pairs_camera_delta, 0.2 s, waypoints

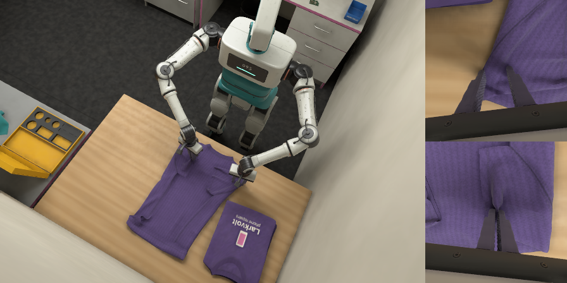R -106 86 1751, 4 50 86, -75 -55 36, 5. L 135 212 1719, -9 41 91, -95 -32 5, 42. Base. Camera 2456, 8 -41 -91

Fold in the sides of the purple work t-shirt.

R: position x=-2 y=+0 z=+0 rotation rx=+0.1 ry=-0.1 rz=+0.0 grip=-1 | L: position x=+3 y=+2 z=+3 rotation rx=+0.0 ry=+0.5 rz=-0.2 grip=-1 | base forward=+0 left=+0 turn_left=+0.0
